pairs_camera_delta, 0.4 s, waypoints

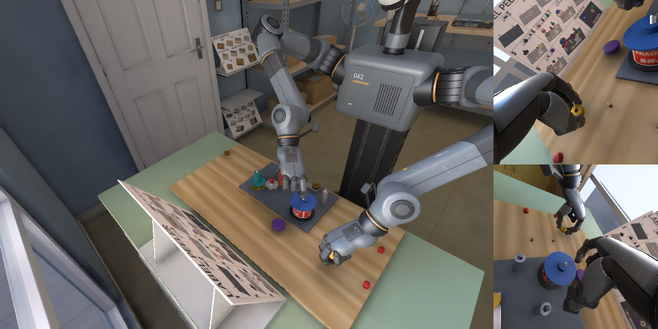R 149 75 756, 7 77 64, 2 64 -77, 28, tips 18 16 108, 27 77 109, 6 43 73, -13 40 65. L 235 241 653, 7 77 64, 97 -20 14, 17, tips 17 -30 123, 25 -65 124, 6 -64 124, -14 -43 56. Base. Camera 662, -6 -77 -64

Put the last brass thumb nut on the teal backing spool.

R: position x=-38 y=-31 z=+28 rotation rx=-1.2 ry=-12.7 rz=-9.9 grip=+1 thumb thumb_x=+0 thumb_y=+0 thumb_z=+0 index index_x=+0 index_y=+0 index_z=+0 middle middle_x=+0 middle_y=+0 middle_z=+1 ring ring_x=+0 ring_y=+0 ring_z=+1 | L: position x=-27 y=-79 z=+28 rotation rx=-0.5 ry=-6.6 rz=-5.4 grip=-15 thumb thumb_x=+2 thumb_y=-21 thumb_z=-8 index index_x=-1 index_y=+11 index_z=-3 middle middle_x=+0 middle_y=+11 middle_z=-5 ring ring_x=+0 ring_y=+0 ring_z=+0 | base forward=+0 left=+0 turn_left=+0.0
